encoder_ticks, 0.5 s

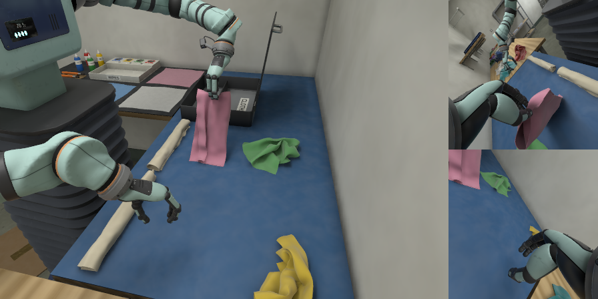R joints 25 55 -44 111 52 -60 47, 439 -215 102, 2 1 -100, 91 42 2, 34, tips 13 16 104, 18 63 105, 4 63 105. L joints 53 60 -56 96 125 -72 -36, 446 183 200, 1 0 -100, 0 100 0, 1, tips 14 -35 103, 18 -48 104, 4 -48 104. Torso joints 356. Base. Camera 662 -528 527, -21 79 -58, 97 25 0
2327,2673,1548,3307,2642,1361,2582,34,13,16,104,18,63,105,4,63,105,2650,2734,1406,3141,3472,1231,1642,1,14,-35,103,18,-48,104,4,-48,104,356,0,0,2048

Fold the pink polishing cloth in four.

2327,2673,1548,3307,2642,1360,2582,34,13,16,105,18,62,105,4,63,105,2623,2837,1450,3169,3568,1181,1595,0,14,-43,100,17,-43,103,4,-47,103,356,0,0,2048
